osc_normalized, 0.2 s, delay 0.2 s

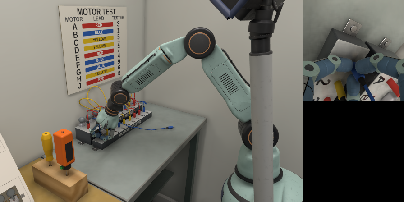R 559 179 46, 44 2 -90, 90 1 44, 8, tips 0 -10 141, 12 5 133, -12 6 132. Base. Camera -106 853 587, 48 -79 -37, -85 -53 3

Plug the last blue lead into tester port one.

[0.012, -0.003, 0.008, -0.016, 0.098, -0.012, 0.76, 0.000, -0.084, -0.048, 0.097, 0.055, 0.050, -0.100, 0.048, 0.059, 0.000, 0.000, 0.000]
